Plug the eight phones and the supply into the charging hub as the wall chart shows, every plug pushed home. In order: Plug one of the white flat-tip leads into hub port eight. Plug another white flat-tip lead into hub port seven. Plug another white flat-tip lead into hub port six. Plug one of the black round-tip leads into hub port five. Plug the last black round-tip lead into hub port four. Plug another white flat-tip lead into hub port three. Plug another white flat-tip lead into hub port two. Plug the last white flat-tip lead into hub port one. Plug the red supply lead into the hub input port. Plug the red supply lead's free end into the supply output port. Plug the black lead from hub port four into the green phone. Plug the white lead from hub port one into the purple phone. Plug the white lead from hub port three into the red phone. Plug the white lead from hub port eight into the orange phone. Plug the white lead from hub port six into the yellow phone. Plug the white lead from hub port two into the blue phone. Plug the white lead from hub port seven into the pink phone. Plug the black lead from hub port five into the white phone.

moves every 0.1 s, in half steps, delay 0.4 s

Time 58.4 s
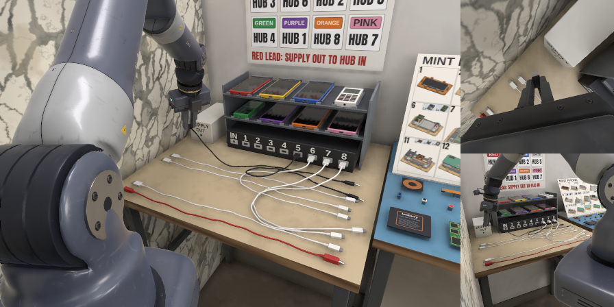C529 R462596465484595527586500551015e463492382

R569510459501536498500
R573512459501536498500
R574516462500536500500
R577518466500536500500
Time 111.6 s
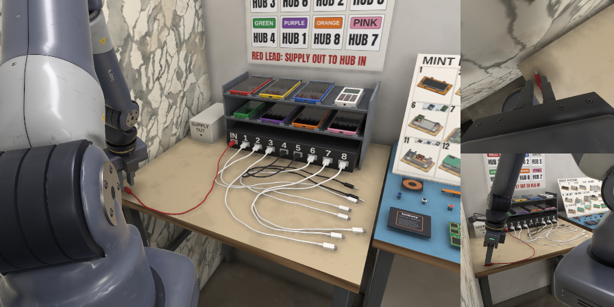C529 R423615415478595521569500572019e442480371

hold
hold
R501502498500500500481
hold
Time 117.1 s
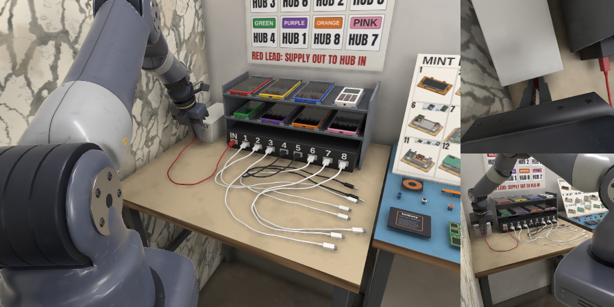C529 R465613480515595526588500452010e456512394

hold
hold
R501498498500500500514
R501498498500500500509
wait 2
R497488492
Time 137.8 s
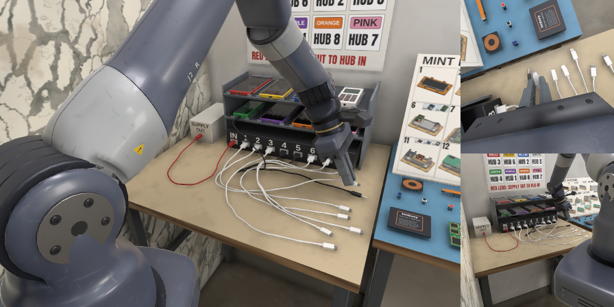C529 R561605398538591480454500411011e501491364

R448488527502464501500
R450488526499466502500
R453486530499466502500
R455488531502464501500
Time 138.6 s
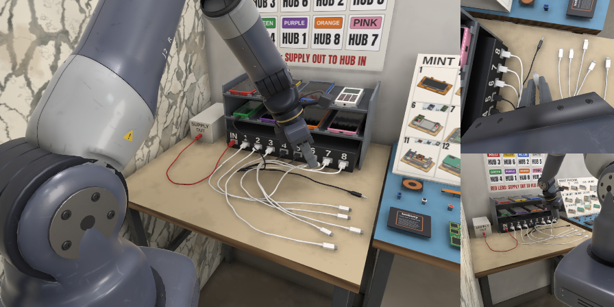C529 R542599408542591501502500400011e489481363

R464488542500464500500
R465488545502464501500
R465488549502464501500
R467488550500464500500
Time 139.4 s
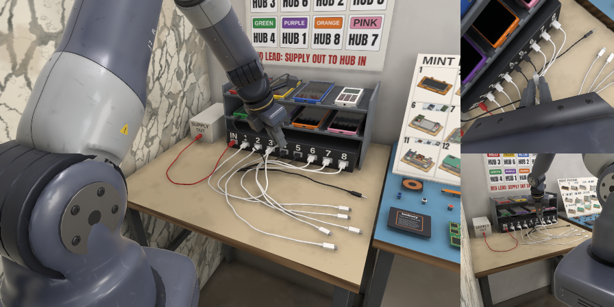C529 R525594427536591522553500415011e481478363

R481494549500466500500
R494498546502468501500
R506500539502474501500
R513500532500482500500
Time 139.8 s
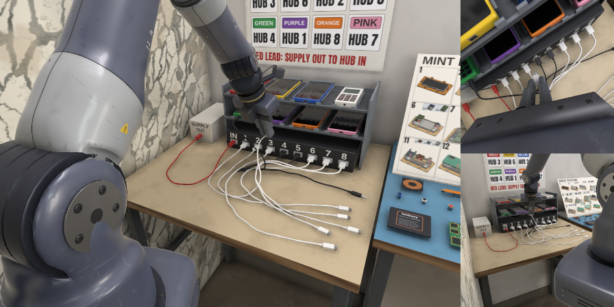C529 R518592438528591531574500432011e479478365

R509500521
R506498510
R504498505
R504498502
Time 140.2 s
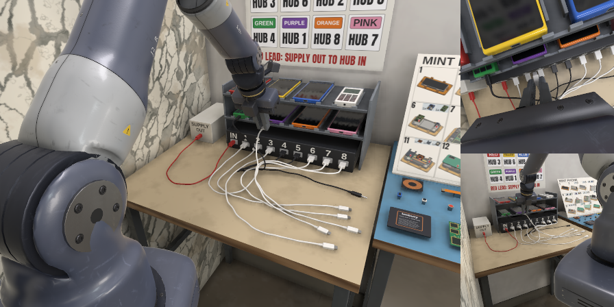C529 R518592449521591537587500451011e481483369

R502498501
R500498500
hold
hold
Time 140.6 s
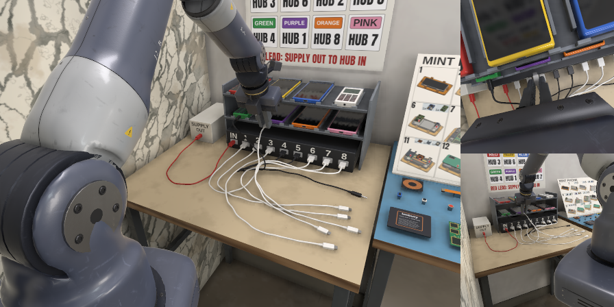C529 R519592451520591537587500451011e481484370

R503498504
R506498510
R506498510
R504498509
R506498510
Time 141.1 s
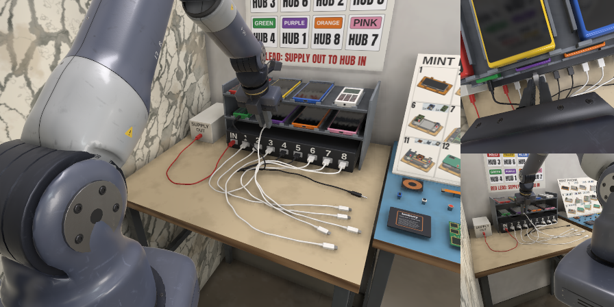C529 R519592451520591537587500451011e481484371

R508498511
R510498514503498499500
R511498517
R508498515
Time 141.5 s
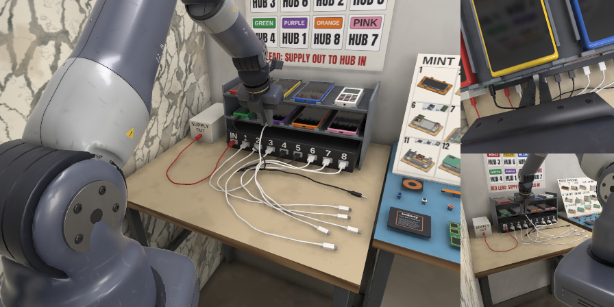C529 R520592453520591536587500451011e482486371

R506498510
R503498504
R497498496
hold
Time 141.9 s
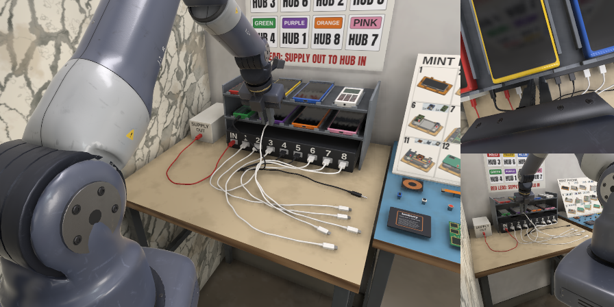C529 R521592455520591536588500452011e483487373

R497498496
hold
hold
R499498497500500500515
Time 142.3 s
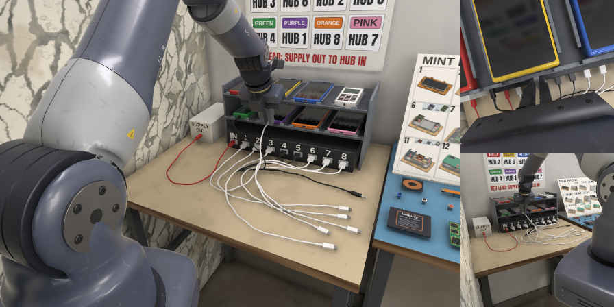C529 R521592454520591537588500452011e482487372

R499498497500500500509
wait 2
R495494488500502500500
R484486469500504500500
R474482450500512500500
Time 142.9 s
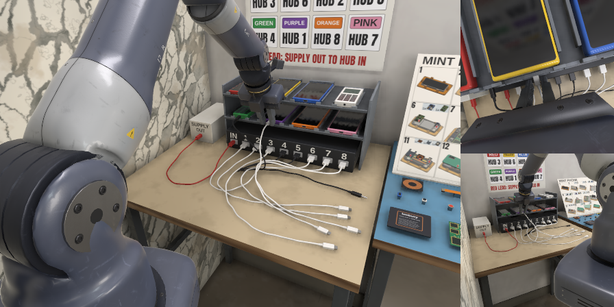C529 R521592454520591537588500452019e482486372

R468482436500522500500
R473488427500530500500
R485496420500536500500
R501504420500536500504
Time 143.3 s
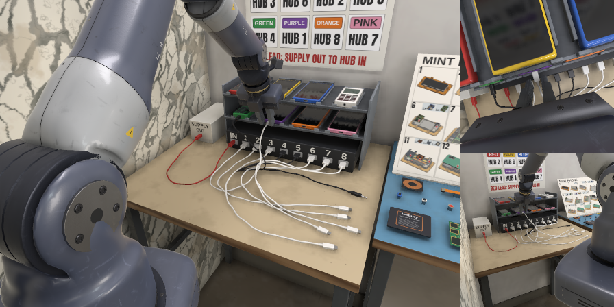C529 R519591452521591537587500451020e481484370

R514512417500536500500
R523516413500536500500
R527518415498536499500
R527518417497536501500
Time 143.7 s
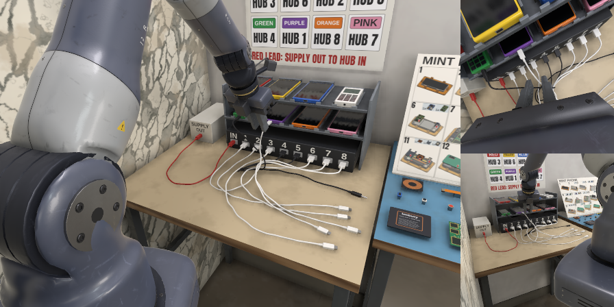C529 R514588434529590531573500431021e475474361

R527520417500536500500
R527520415500534500500
R525520414500536500500
R526518416500536500500
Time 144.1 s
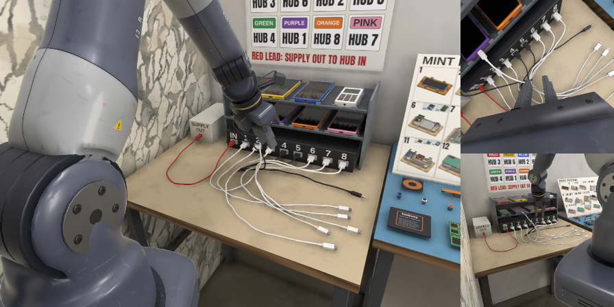C529 R519592416536591522552500414024e477472357

R525518418498534499500
R525518414498536499500
R525520414500536500500
R524518415500536500500
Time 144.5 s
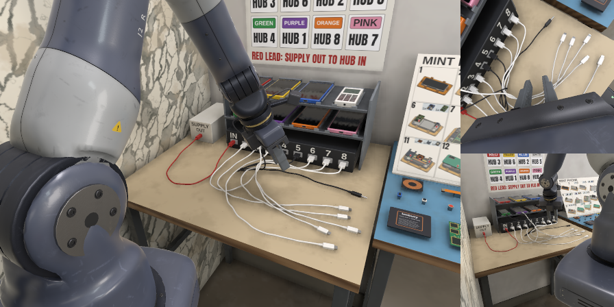C529 R524596400540591513530501405024e480471354

R524518415498536499500
R526520421498534499500
R527526426500534500500
R527528444500528500500
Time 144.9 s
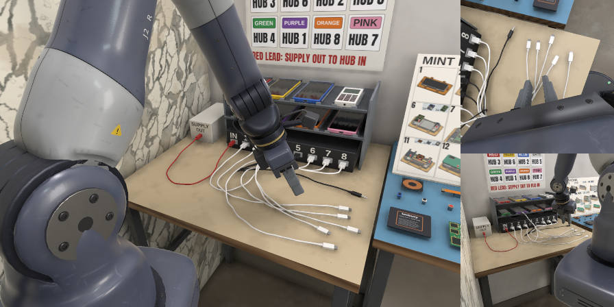C529 R530601382542591502504500400024e485471351

R529528466500522500500
R524522485498514499500
R513514493
R505506498
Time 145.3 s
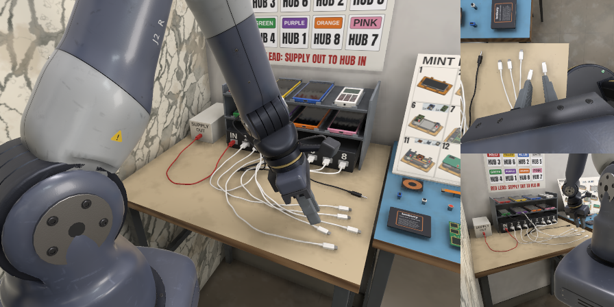C529 R536605365541591491478500402024e492473349

R503502499
R501500498
hold
hold
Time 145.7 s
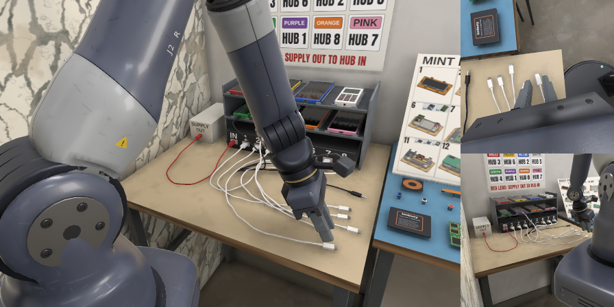C529 R541610360540591486467500406024e498477350

R500500500
hold
hold
hold
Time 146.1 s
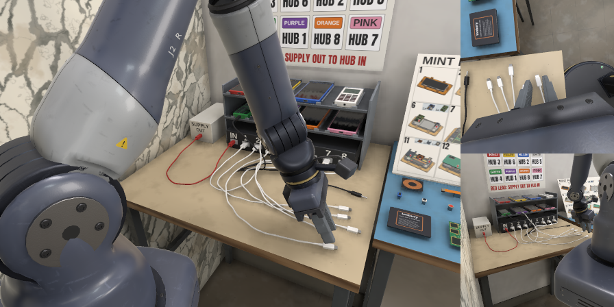C529 R541611360540591486468500405024e499478350

R496512500502500501496
R495524502
R495526502
R497522501
R498518499
R498516499
R500510500
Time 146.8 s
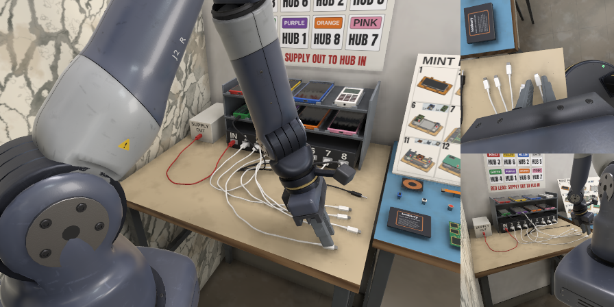C529 R541614360539591486467500405020e500480351

hold
hold
R500504500500500500481
hold
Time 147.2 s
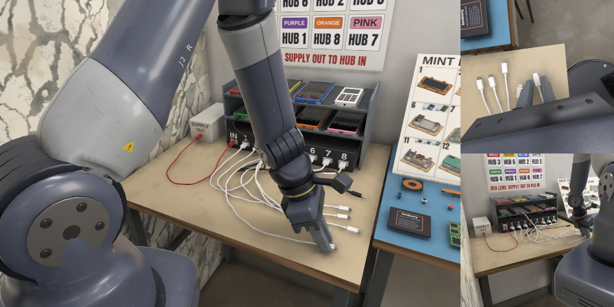C529 R540618360540591486467500405019e502483354

hold
hold
hold
hold
R499480497498496499500
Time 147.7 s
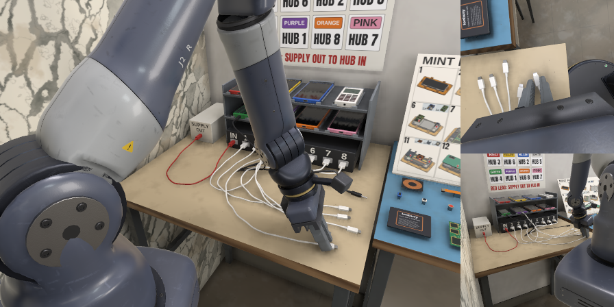C529 R541618361540591487467501405011e502483354

R498454499498490499500
R492432516500480500500
R484428535500470500500
R472438562500464500500
R460456581499466502500
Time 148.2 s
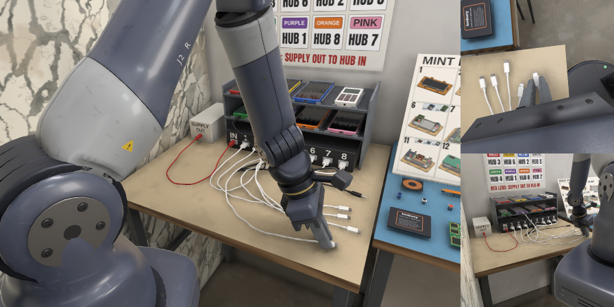C529 R541615361541590487470500405011e502482353

R456466592499466502500
R455468594502464501500
R455468594502466501500
R456468592502466501500
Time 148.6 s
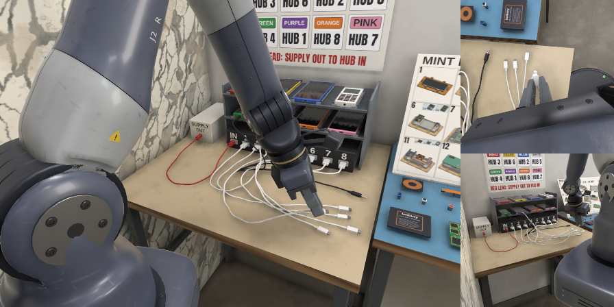C529 R536601371543590496492500400011e490472348

R455468594500466500500
R453466595500464500500
R453468595502464501500
R454468593502466501500
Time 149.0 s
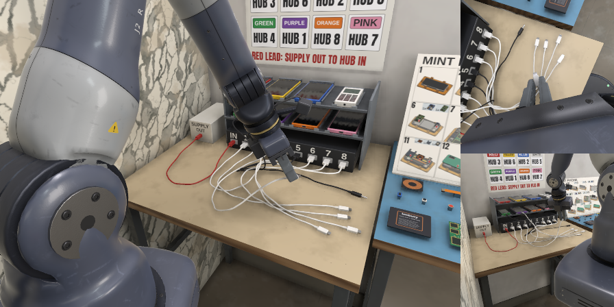C529 R526594391542591507517500402011e480469350

R455468591500466500500
R454468593500466500500
R453468595502466501500
R454468593502466501500
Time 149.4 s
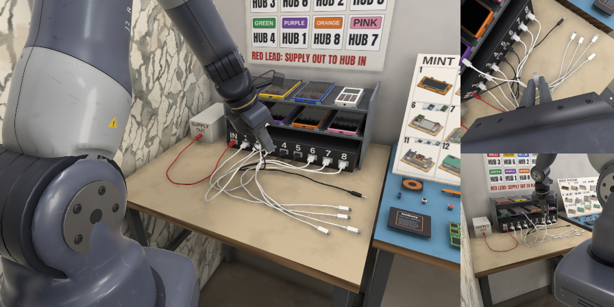C529 R515587412538591518543500410011e473468353

R452466592502464501500
R453468590500464500500
R459470591500466500500
R470476588502468501500
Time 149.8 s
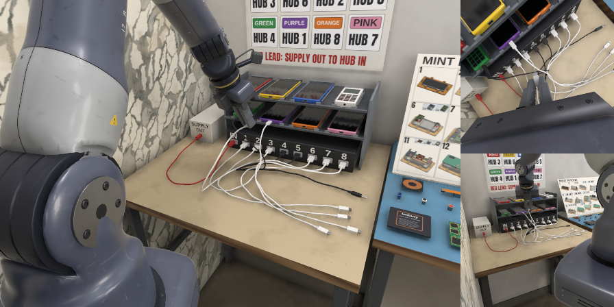C529 R505580432533591527564500423011e469470357

R493486571502474501500
R512496551502484501500
R516500529502492501500
R510500512
